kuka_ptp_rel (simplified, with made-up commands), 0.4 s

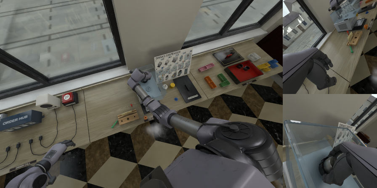R joints 28 -5 61 -40 -82 81, 578 -322 190, 1 2 -100, 24 -97 -2, 50, tips 14 16 124, 24 81 125, 5 81 125, -12 43 55, -28 40 51. L joints -19 59 118 70 -53 -28, 390 391 249, 0 0 -100, -71 71 0, 31, tips 15 -24 124, 22 -69 126, 5 -69 125, -13 -70 122, -33 -70 110. Torso joints 613. Base. Camera 208 -32 942, 32 -22 -92, -57 -82 0

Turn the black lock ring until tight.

R: PTP_REL {A1 14.18, A2 0.33, A3 -23.73, A4 5.44, A5 -12.21, A6 33.51}
R: GRIP(35.0)
R: SET_thumb({thumb_x 1.7, thumb_y -0.6, thumb_z -0.1})
R: SET_index({index_x -0.1, index_y 1.0, index_z -0.2})
L: PTP_REL {A1 -0.20, A2 0.24, A3 0.04, A4 0.11, A5 0.24, A6 0.04}
L: GRIP(30.1)
